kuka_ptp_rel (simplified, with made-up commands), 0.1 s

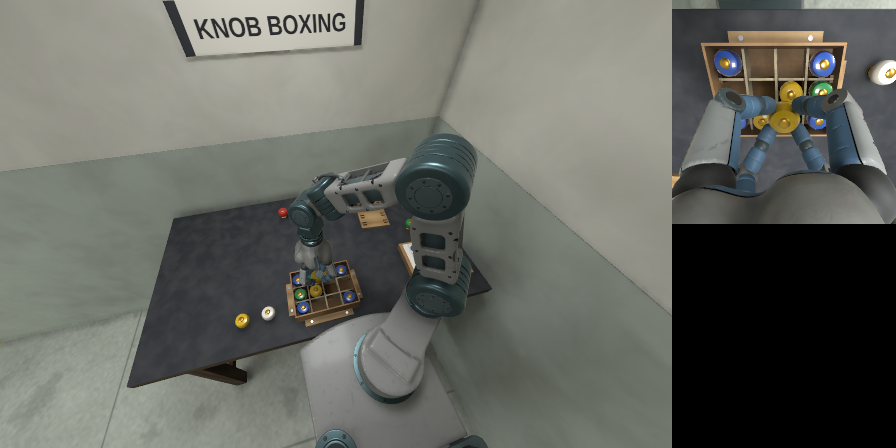R joints 57 -101 12 121 -10 52 10, 337 99 105, -14 1 -99, 74 67 -10, 34, tips 0 -26 157, 26 0 157, 0 27 157, -27 0 157. Torso joints 573. Base. Camera 13 140 740, 61 -19 -77, -30 -95 0

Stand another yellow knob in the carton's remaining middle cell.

PTP_REL {A1 1.06, A2 -0.06, A3 0.05, A4 1.85, A5 0.35, A6 -1.43, A7 -1.43}
GRIP(19.4)
